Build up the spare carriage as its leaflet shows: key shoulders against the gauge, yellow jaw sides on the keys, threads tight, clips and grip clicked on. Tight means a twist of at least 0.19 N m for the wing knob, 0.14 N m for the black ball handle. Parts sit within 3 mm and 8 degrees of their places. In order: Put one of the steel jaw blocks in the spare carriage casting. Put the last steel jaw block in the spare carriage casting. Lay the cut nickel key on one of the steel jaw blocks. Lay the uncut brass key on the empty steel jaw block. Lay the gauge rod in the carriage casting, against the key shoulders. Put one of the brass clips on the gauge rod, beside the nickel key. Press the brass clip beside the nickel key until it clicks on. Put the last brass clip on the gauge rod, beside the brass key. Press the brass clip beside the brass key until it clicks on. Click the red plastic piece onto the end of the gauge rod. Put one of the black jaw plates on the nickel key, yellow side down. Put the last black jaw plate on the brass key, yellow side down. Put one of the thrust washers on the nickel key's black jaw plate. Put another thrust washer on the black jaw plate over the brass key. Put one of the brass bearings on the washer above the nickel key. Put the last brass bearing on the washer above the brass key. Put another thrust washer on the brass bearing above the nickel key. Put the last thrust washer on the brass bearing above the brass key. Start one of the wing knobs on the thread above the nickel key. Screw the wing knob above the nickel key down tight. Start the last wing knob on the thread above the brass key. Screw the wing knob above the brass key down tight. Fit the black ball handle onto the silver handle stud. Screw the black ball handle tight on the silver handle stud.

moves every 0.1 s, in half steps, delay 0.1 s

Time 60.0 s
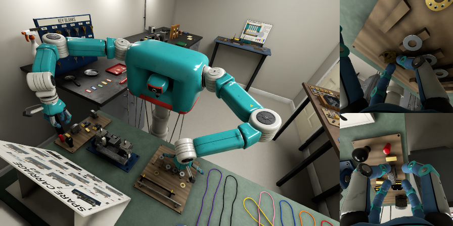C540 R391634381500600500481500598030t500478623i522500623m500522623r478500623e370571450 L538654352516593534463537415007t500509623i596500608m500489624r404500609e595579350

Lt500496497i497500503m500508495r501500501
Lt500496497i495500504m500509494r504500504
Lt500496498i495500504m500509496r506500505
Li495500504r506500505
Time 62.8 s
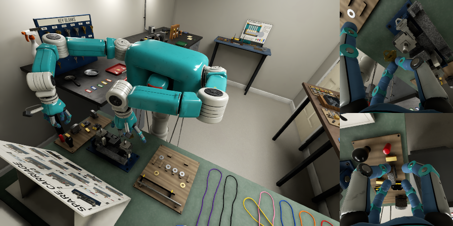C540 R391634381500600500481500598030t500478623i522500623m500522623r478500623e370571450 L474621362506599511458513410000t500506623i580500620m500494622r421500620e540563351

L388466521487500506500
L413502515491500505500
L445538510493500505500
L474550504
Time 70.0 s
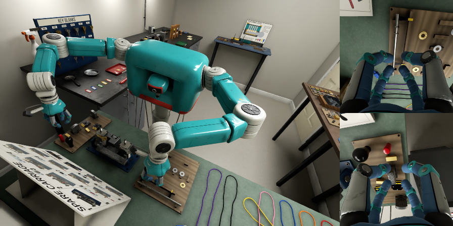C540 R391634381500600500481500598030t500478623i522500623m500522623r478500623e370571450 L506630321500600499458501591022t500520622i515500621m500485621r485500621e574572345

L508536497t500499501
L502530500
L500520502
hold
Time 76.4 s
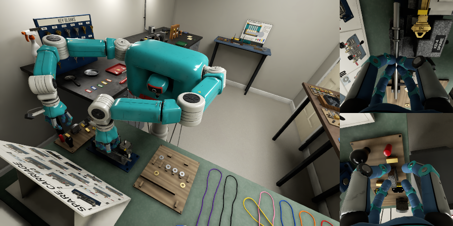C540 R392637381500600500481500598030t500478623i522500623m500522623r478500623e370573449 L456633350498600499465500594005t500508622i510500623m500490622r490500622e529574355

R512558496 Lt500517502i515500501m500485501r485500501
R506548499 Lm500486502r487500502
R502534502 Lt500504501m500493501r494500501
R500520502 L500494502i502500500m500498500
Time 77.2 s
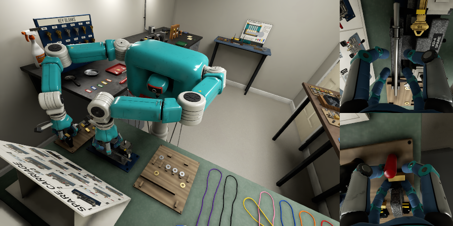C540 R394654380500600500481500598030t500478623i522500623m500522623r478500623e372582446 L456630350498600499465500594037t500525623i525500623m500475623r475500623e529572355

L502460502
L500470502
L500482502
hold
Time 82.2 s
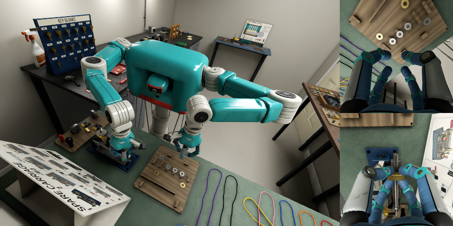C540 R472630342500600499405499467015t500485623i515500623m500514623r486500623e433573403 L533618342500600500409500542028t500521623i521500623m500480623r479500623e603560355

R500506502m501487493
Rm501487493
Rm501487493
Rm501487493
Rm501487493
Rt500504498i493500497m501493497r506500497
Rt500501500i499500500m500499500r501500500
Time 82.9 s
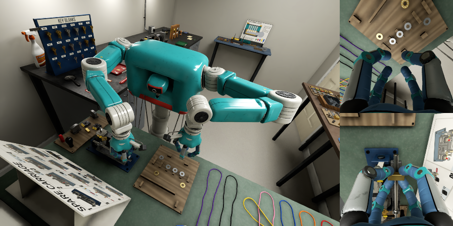C540 R472631342500600499406499467016t500485623i515500623m500514623r486500623e433575403 L533618342500600500409500542028t500521623i521500623m500480623r479500623e603560355

Rt500498500i502500500m500501500r498500500
Rt500497500i503500500m500503500r497500500
Rt500496500i504500500m500504500r496500500
Ri503500500
Rt500497500i503500500m500503500r497500500
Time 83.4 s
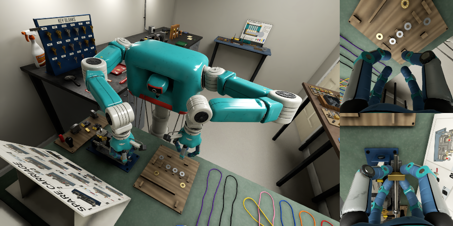C540 R472631342500600500406499467023t500481623i518500623m500517623r483500623e433575403 L533618342500600500409500542028t500521623i521500623m500480623r479500623e603560355

Rt500499500m500503500
Rr498500500
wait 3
R502492502
R502484502t500499500
R502478502
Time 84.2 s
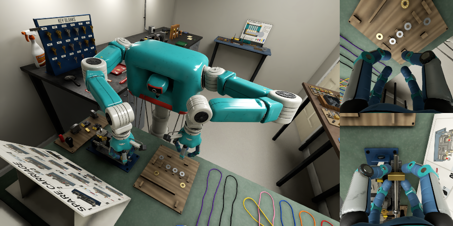C540 R472631342500600499406499467028t500480623i521500623m500521624r480500623e433574403 L533618342500600500409500542028t500521623i521500623m500480623r479500623e603560355

R500478502
R500484502502500500500
hold
hold
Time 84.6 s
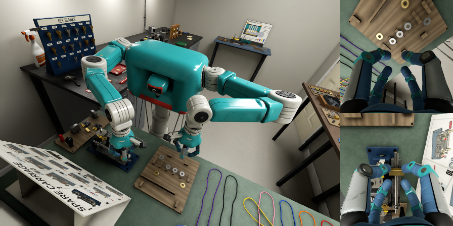C540 R472628342500600500406500467028t500479623i521500623m500521624r480500623e433572403 L533618342500600500409500542028t500521623i521500623m500480623r479500623e603560355

hold
R500496502500516500500t500508500i494500500m500494500r505500500
R500496502500532500500t500510500
R500498502500540500500t500506500m500494500r505500500
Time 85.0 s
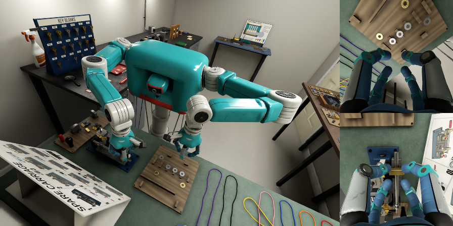C540 R472627342500600500404500471027t500480623i520500624m500520624r480500623e434572403 L533618342500600500409500542028t500521623i521500623m500480623r479500623e603560355

R500498502500544500500t500505500i494500499m500493499r505500500
R500498502500546500500i495500499r505500500
R500496502498546500500t500504498i494500497m500494497r506500497
R502496502498546500500t500511494i484500491m500484491r516500491
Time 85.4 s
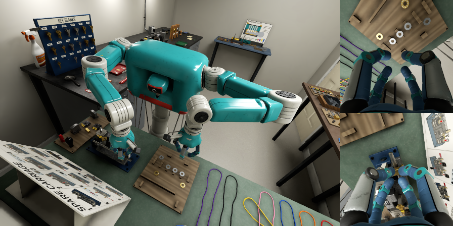C540 R472628342500600501400500503011t500488623i513500623m500512623r486500623e433572403 L533618342500600500409500542028t500521623i521500623m500480623r479500623e603560355

R500498502500544500500t500503499i496500498m500496498r505500498
R500498502500540500500t500506498i491500496m500491496r509500496
R500500502500534500500t500499501i500500501m500500501r500500501
R500506500500520500500t500497501i503500502m500503502r497500502
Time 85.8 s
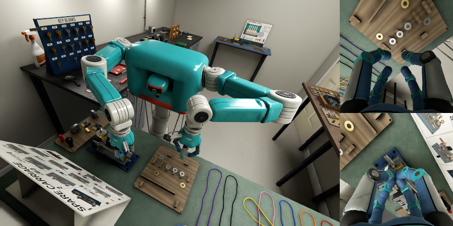C540 R473628342500600500406500535002t500492622i508500621m500507621r492500621e433572403 L533618342500600500409500542028t500521623i521500623m500480623r479500623e603560355

R500516502i503500502m500504502r497500502
R500520502t500498501
R500524502
R500526502i502500502r498500502
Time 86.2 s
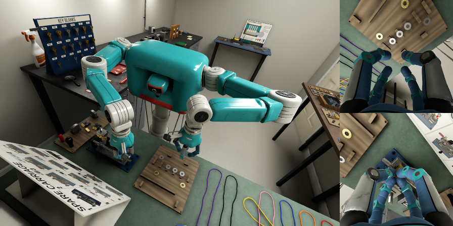C540 R473629342500600499410501544007t500490623i509500622m500510623r491500622e433573403 L533618343500600500409500542028t500521623i521500623m500480623r479500623e603560355

hold
Ri503500503r497500503
hold
R500520502t500495500i508500503m500505500r491500503
R500504502t500490500i516500503m500510500r484500503
R500490502502492500500i518500503r482500503
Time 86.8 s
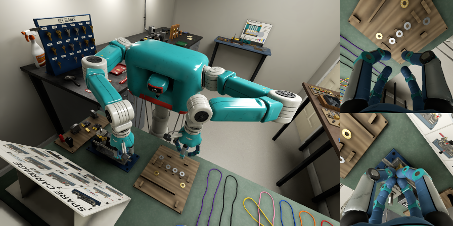C540 R473629342500600499410501544009t500489623i509500622m500511623r491500622e433573403 L533618343500600500409500542028t500521623i521500623m500480623r479500623e603561355

R500486502500466500500i519500503r481500503
R500490502500440500500i510500501r492500501
R500494502500424500500i499500499r502500499
R500496502500420500500i494500499r506500499
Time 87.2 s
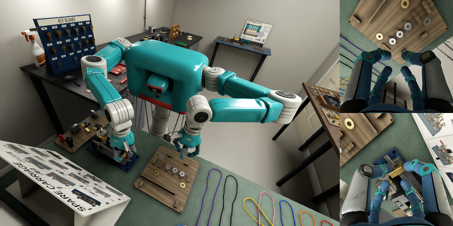C540 R473628342500600500404500528027t500480623i526500624m500520623r474500624e433572403 L533618342500600500409500542028t500521623i521500623m500480623r479500623e603561355

R500496502500432500500
R500498502500448500500
R502510502498470500500
R502522502
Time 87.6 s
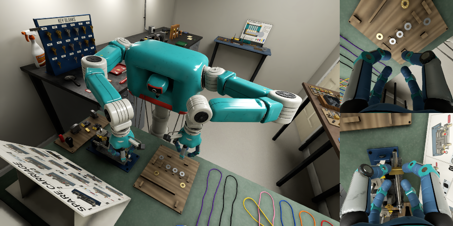C540 R472628342500600500403500475028t500479623i522500623m500521623r478500623e433572403 L533618342500600500409500542028t500521623i521500623m500480623r479500623e603560355

R500516502500498500500
hold
hold
hold
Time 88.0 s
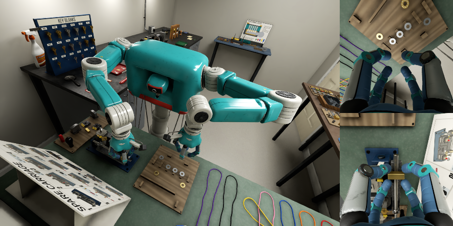C540 R472631342500600500406500466028t500479623i521500623m500521623r479500623e433574403 L533618342500600500409500542028t500521623i521500623m500480623r479500623e603560355

Rt500505500i495500500m500496500r505500500
hold
Rt500505500i495500500m500495500r505500500
Rt500503500i494500500m500495500r506500500
Rt500500499i494500500m500495500r504500500
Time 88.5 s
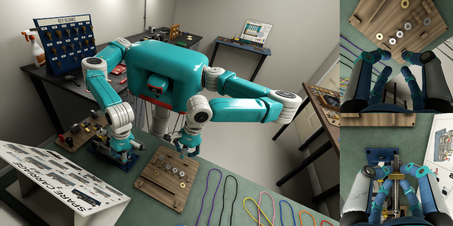C540 R473631342500600500406500467021t500483624i517500624m500517623r483500624e433574403 L533618342500600500409500542028t500521623i521500623m500480623r479500623e603560355

Rt500503499i497500499m500497499r503500499
Rt500506497i492500495m500493496r508500495
Rt500510495i488500492m500488493r513500492
Rt500510495i486500492m500487493r514500492
Rm500488494r513500494
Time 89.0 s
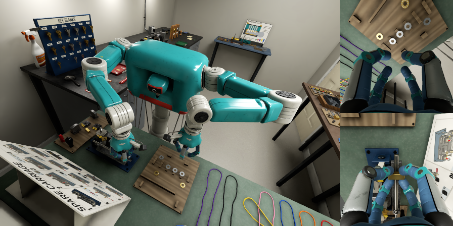C540 R473631342500600500406500467017t500485623i515500623m500515623r486500623e433574403 L533618342500600500409500542028t500521623i521500623m500480623r479500623e603560355

R500494502i488500494r512500494
R500490502
R500488502
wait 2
Rt500504498i494500497m500494497r506500497
R500492502t500500499i499500500m500499500r501500500
Rt500499500i501500500m500501500r499500500
Rt500498500i503500500m500503500r497500500
Rt500497500i503500499m500503499r497500499
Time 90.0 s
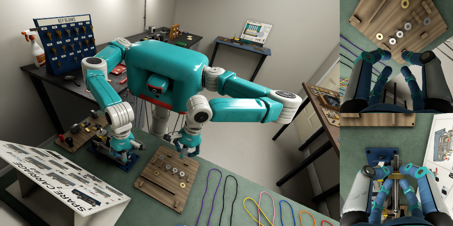C540 R472630342500600500406500467020t500483623i516500624m500516623r484500624e433574403 L533618342500600500409500542028t500521623i521500623m500480623r479500623e603560355

hold
Ri502500500r498500500
Rm500501500r498500500
Rt500499500
Ri501500500m500501501
R500486502
R501464504
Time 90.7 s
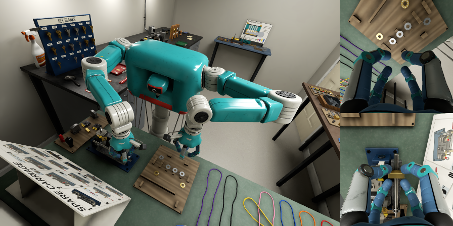C540 R472630342500600500406500467025t500480623i519500623m500519622r480500623e433574403 L533618342500600500409500542028t500521623i521500623m500480623r479500623e603560355

R483452519500488502500
R448460544503464504500
R421474567503444506500
R409486577503436506500
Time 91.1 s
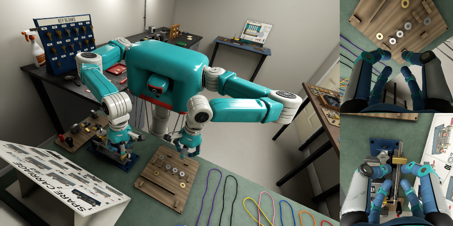C540 R468623347498600501411499455027t500480623i520500623m500520623r480500623e425569405 L533618342500600500409500542028t500521623i521500623m500480623r479500623e603560355

R407492581505434507500
R405496581505432507500
R405496581505432507500
R403496582505432507500
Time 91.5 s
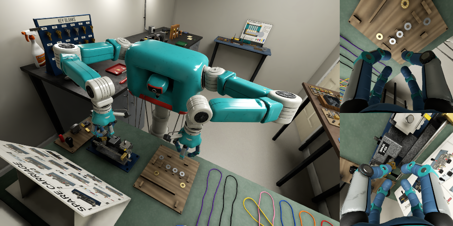C540 R450621361494600501437497422027t500480623i520500623m500520623r480500623e401567415 L533618342500600500409500542028t500521623i521500623m500480623r479500623e603560355

R405496581505432507500
R407494581505432507500
R413510576505436507500
R422538569505444507500
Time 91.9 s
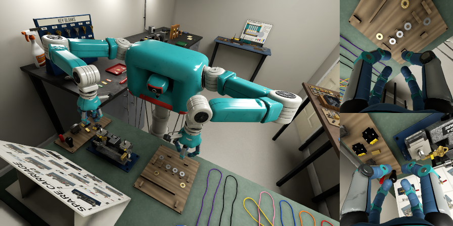C540 R426620381488599499491497400027t500480623i520500623m500520623r480500623e381565432 L533618342500600500409500542028t500521623i521500623m500480623r479500623e603561355

R445566549503460506500
R473584522502480502500
R493580505 L502498500
R500562500
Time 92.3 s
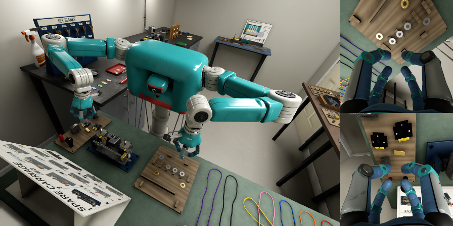C540 R414634391485599497521500402027t500480623i520500623m500520623r480500623e372572445 L533618343500600500409500542028t500521623i521500623m500480623r479500623e603560355

R502536502
hold
hold
hold
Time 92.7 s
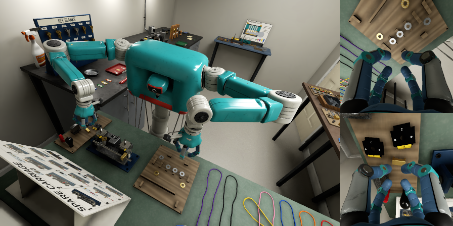C540 R414643391485599497521500402027t500480623i520500623m500520623r480500623e373577444 L533618342500600500409500542028t500521623i521500623m500480623r479500623e603560355

hold
R502514502498494500500
R502532502496486501500
R500540502
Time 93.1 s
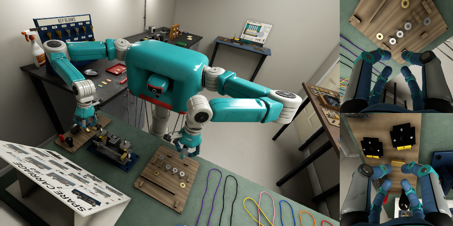C540 R414646391485599496524499403027t500480623i520500623m500520623r480500623e373577444 L533618342500600500409500542028t500521623i521500623m500480623r479500623e603560355

R500540502
R502530502
R500518502
R500508502
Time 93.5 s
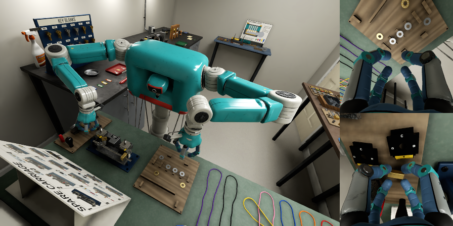C540 R414653391485599494527499404027t500480623i520500623m500520623r480500623e373582444 L533618342500600500409500542028t500521623i521500623m500480623r479500623e603561355

hold
hold
hold
Rt500504500i496500500m500495500r504500500
hold
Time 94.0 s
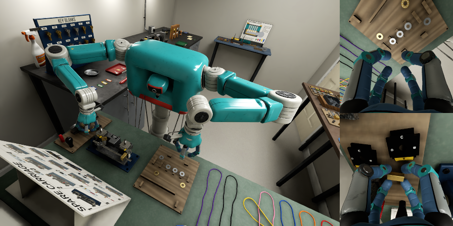C540 R414654391485599494527499404027t500480623i520500623m500520623r480500623e373583444 L533618342500600500409500542028t500521623i521500623m500480623r479500623e603560355

Rt500504500i496500500m500495499
Rt500504500i495500500m500494499r504500500
Rt500499500i499500500m500499499r501500500
Rt500503498i495500497m500494497r505500497
Rt500507497i490500495m500489495r510500495
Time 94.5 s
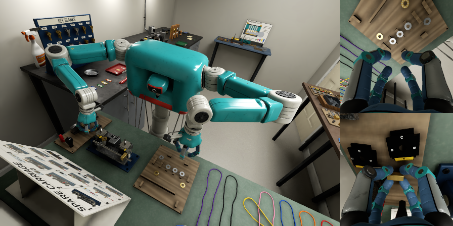C540 R414654391485599494527499404019t500484623i516500624m500516624r483500623e373583444 L533618342500600500409500542028t500521623i521500623m500480623r479500623e603560355

Rt500510495i487500493m500486493r512500493
Rr511500495
Rm500488494
Rt500507496
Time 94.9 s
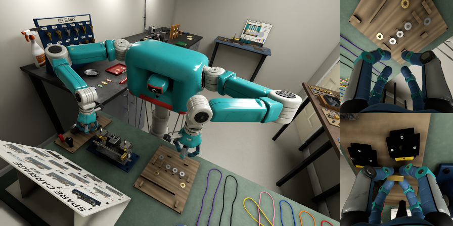C540 R414654391485599494527499404016t500485622i515500622m500514622r486500622e373583444 L533618342500600500409500542028t500521623i521500623m500480623r479500623e603560355

hold
hold
R500474502
R500446502
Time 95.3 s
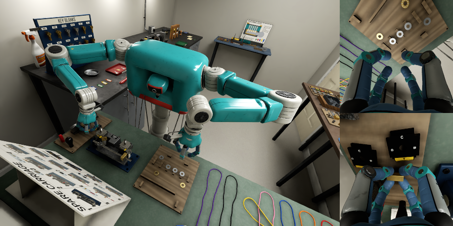C540 R414654391485599495527499404016t500485622i515500622m500514622r486500622e373583444 L533618342500600500409500542028t500521623i521500623m500480623r479500623e603560355

R500418500
R504398497
R514394486500506500500
R526404472500518500500
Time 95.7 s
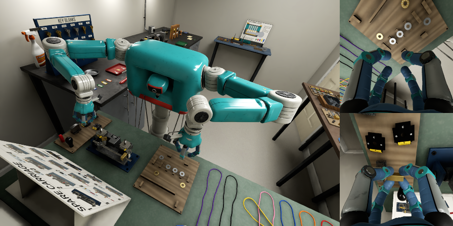C540 R414635391485599494527498404016t500485622i515500622m500514622r486500622e372574445 L533618342500600500409500542028t500521623i521500623m500480623r479500623e603560355

R541432453500548500500e543466437
R553460437500578500500
R565480423502592500500
R572490416500596500500
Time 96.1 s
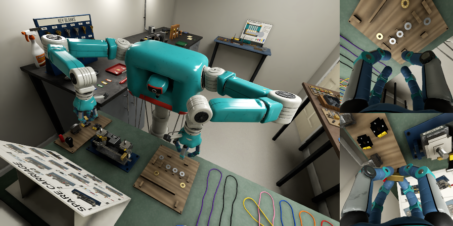C540 R422624381484599500493498400016t500485622i515500622m500514622r486500622e380567433 L533618342500600500409500542028t500521623i521500623m500480623r479500623e603561355

R572496418500592500500
R567496423500586500500
R556496433498574502500
R544498447498560502500
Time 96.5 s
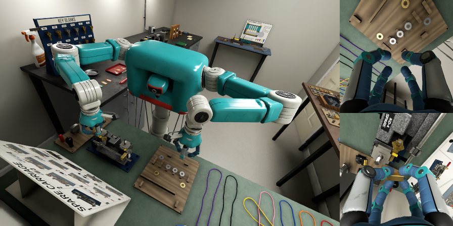C540 R439622361489599512426499433016t500485622i515500622m500514622r486500622e400568415 L533618342500600500409500542028t500521623i521500623m500480623r479500623e603561355

R526508470498536500500
R510518488498516500500
R502512498
hold
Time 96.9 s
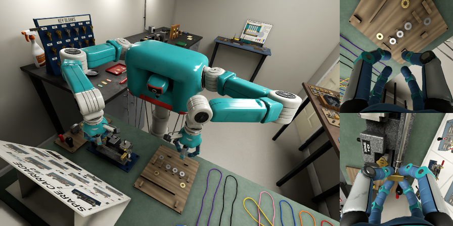C540 R444625355491599514412498452016t500485622i515500622m500514622r486500622e410570409 L533618342500600500409500542028t500521623i521500623m500480623r479500623e603561355

hold
hold
R500498502
hold
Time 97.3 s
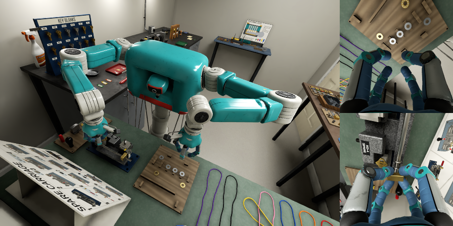C540 R444625355491599513412498452016t500485622i515500622m500514622r486500622e410570409 L533618342500600500409500542028t500521623i521500623m500480623r479500623e603561355

R500502502497506494500
R498512502494516487500
R497518505492522485500
R497520505492520487500
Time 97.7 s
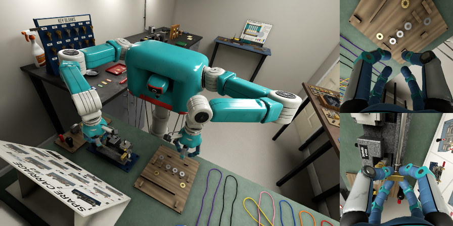C540 R444628355498599511409502459016t500485622i515500622m500514622r486500622e408572411 L533618342500600500409500542028t500521623i521500623m500480623r479500623e603561355

R500518502495514491500
R500514502
R500508502
hold
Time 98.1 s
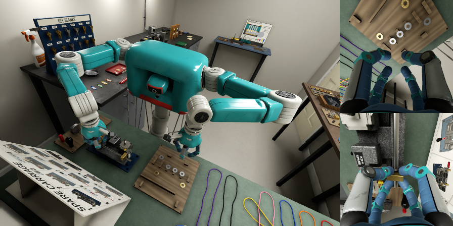C540 R444632355504600508406506467016t500485622i515500622m500514622r486500622e403575413 L533618342500600500409500542028t500521623i521500623m500480623r479500623e603561355

Rt500507497i488499494m501489495r509499496
hold
hold
Rt500504498i494500497m501494497r505500498
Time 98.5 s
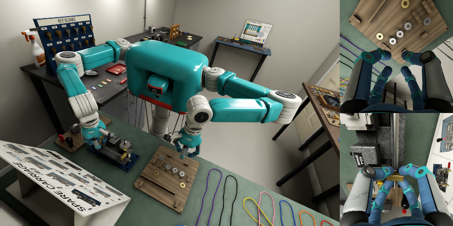C540 R444632355504600508406506467016t500485622i515500622m500514622r486500622e403576413 L533618342500600500409500542028t500521623i521500623m500480623r479500623e603561355

Rt500500499i499500500m500499500r501500500
Rt500498500i502500500m500501500r499500500
Rt500497500i503500500m500503500r497500500
hold
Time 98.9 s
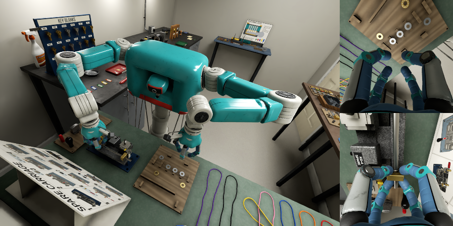C540 R444632355504600508406506466019t500483622i517500623m500516623r485500622e403575413 L533618342500600500409500542028t500521623i521500623m500480623r479500623e603561355

hold
hold
hold
hold
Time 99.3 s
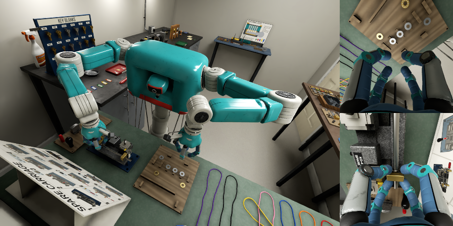C540 R444632355504600508406506466023t500481622i518500622m500518623r482500622e403576413 L533618342500600500409500542028t500521623i521500623m500480623r479500623e603561355

hold
R502492502496500501500
R503482504492500503500
R503476504491500505500i501500500m500502500r499500500
